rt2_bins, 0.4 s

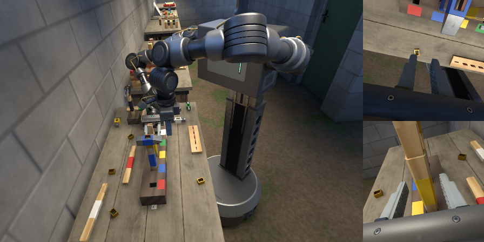R 488 -156 180, 63 72 -29, 76 -66 0, 52. L 521 31 342, 0 0 -100, -65 -76 0, 23. Base. Camera 878 505 818, -54 -60 -59, -72 69 -5

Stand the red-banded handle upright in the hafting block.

0 127 113 152 92 159 126 134 128 128 128 128 128 128 203 128 128 128
